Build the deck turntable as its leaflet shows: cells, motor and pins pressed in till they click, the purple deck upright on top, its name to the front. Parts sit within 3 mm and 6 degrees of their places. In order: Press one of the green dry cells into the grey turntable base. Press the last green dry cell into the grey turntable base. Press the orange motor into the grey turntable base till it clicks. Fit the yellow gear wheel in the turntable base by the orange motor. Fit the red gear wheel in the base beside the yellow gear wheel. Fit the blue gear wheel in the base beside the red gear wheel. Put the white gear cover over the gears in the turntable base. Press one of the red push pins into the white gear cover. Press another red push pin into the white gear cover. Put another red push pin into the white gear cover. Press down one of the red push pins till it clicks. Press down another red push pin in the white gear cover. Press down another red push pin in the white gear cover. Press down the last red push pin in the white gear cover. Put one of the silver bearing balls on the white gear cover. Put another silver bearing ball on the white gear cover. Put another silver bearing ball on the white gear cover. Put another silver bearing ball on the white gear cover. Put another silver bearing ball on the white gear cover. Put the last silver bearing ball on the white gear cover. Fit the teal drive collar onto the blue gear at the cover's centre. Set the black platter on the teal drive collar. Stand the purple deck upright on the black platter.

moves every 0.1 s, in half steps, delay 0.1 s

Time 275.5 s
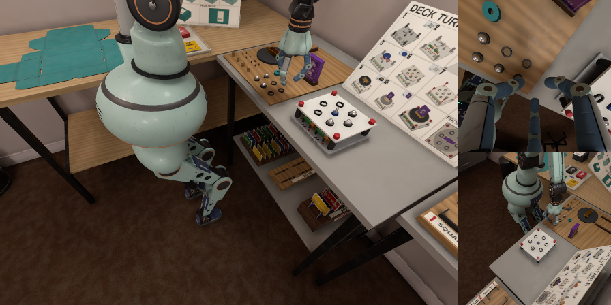C550 R545598415500600499547499412039t500473646i524514646m476514646e502460416

R442534554
R460532538
R477524519
hold
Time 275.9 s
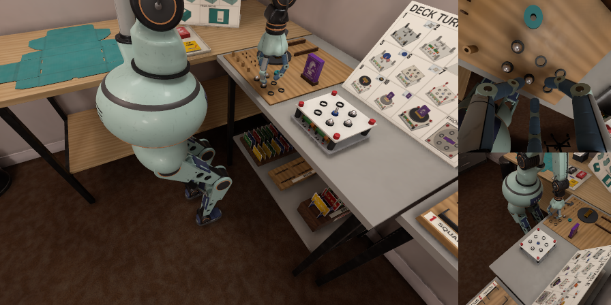C550 R533605427500600499547499412039t500473646i524514646m476514646e503461422

R500500502
hold
hold
R500514502t500505500i497498500m503498500
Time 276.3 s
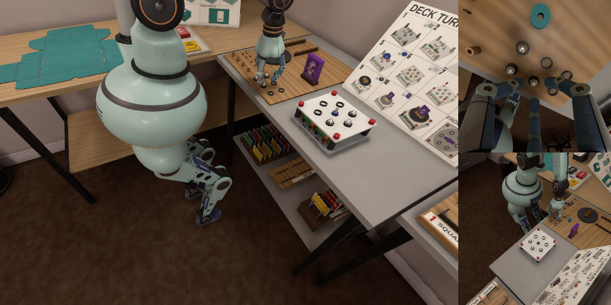C550 R532606427500600499547499412039t500473646i524514646m476514646e504462423

R498526501
R498526501t500505500i497498500
R500520500t500505500i496498500m503498500
R500512500t500504500
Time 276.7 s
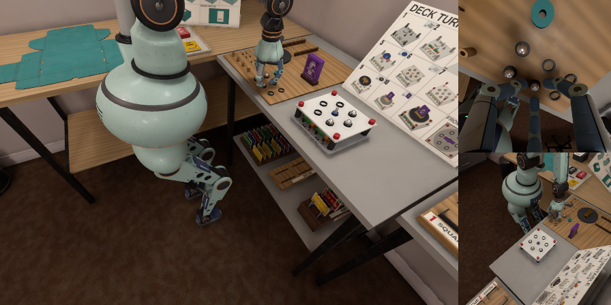C550 R532611428500600499547500412032t500478646i521512646m479512646e508464424

Rt500505500i496498500m503498500
Rt500505500i496498500m503498500
Rt500505500m503498500
Rt500505500i496498500m503498500
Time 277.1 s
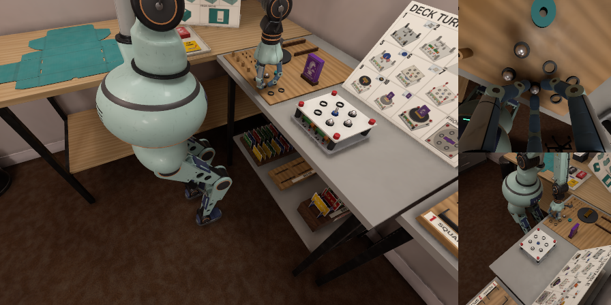C550 R532612428500600499547500412022t500484646i517510646m482510646e509465424

Rt500499500m503498501
Ri496498501m503498501
Ri496498500m504498500
Rt500501499i499500499m502499499
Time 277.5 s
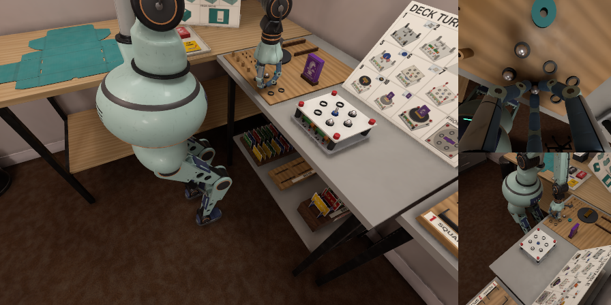C550 R532612428500600499547500412016t500484647i513508647m485508647e509465424

Rt500505498i496498497m505497497
Rt500507497i494497496m507496496
hold
R500498500t500505498i494496497m507496497
